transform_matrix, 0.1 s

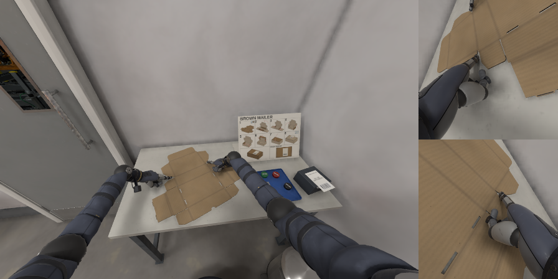R 658 -147 766, -9 -5 -100, 88 46 -10, 0, tips 31 83 87, 28 150 89, 6 40 64, -10 38 58, -21 38 55. L 609 236 768, -4 7 -100, -56 83 8, 0, tips 31 -83 87, 27 -146 94, 6 -40 64, -9 -38 59, -21 -38 54. Base. Camera 134 -11 1486, 76 -11 -64, -14 -99 0
right matrix: -0.466 0.880 -0.087 0.658 0.885 0.464 -0.047 -0.147 -0.001 -0.099 -0.995 0.766; gripper: 0.000; thumb: 0.031 0.083 0.087; index: 0.028 0.150 0.089; middle: 0.006 0.040 0.064; ring: -0.010 0.038 0.058; little: -0.021 0.038 0.055
left matrix: -0.830 -0.557 -0.044 0.609 -0.558 0.827 0.068 0.236 -0.002 0.081 -0.997 0.768; gripper: 0.000; thumb: 0.031 -0.083 0.087; index: 0.027 -0.146 0.094; middle: 0.006 -0.040 0.064; ring: -0.009 -0.038 0.059; little: -0.021 -0.038 0.054
base: 0.000 0.000 0.000

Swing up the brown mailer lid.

right matrix: -0.512 0.854 -0.093 0.645 0.859 0.509 -0.051 -0.153 0.004 -0.106 -0.994 0.765; index: 0.023 0.142 0.100; ring: -0.010 0.038 0.059; little: -0.021 0.038 0.054
left matrix: -0.833 -0.551 -0.056 0.601 -0.554 0.828 0.088 0.228 -0.002 0.104 -0.995 0.765; thumb: 0.032 -0.083 0.087; index: 0.030 -0.148 0.090; ring: -0.010 -0.038 0.059; little: -0.020 -0.038 0.055
